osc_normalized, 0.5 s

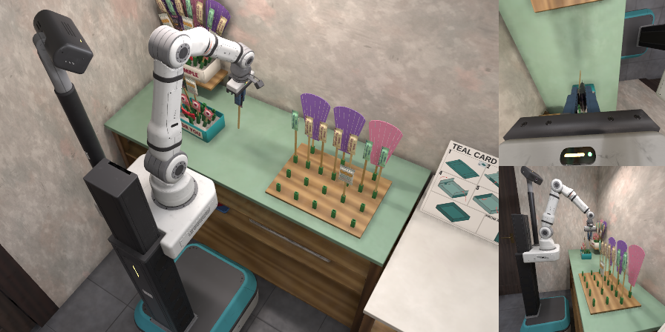R 480 -8 300, 2 12 -99, -100 6 -1, 14. Base. Camera -595 -819 1566, 50 37 -78, 54 -84 -5

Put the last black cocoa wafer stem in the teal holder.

[0.062, 0.721, -0.026, 0.080, -0.001, -0.018, 0.83, 0.000, 0.000, 0.000]
